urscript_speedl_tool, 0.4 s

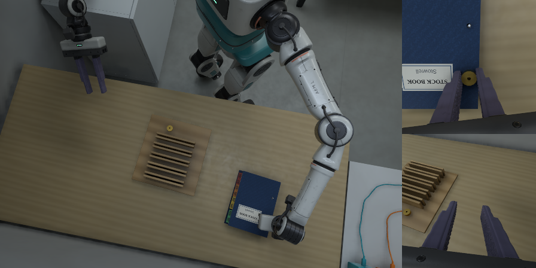R -360 880 324, 8 64 -77, -99 13 0, 41. L 252 1058 -123, 0 100 0, 99 0 -15, 24. Base. Camera 1106, 0 98 19, 100 0 0

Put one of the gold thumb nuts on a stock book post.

speedl(in_tool([0.000, 0.000, 0.000, 0.00, 0.00, 0.00]), a=5) # right
rq_move(174) # right
speedl(in_tool([0.000, 0.000, 0.000, 0.00, 0.00, -0.06]), a=5) # left
rq_move(178) # left
set_base([0.000, 0.000, 0.000])
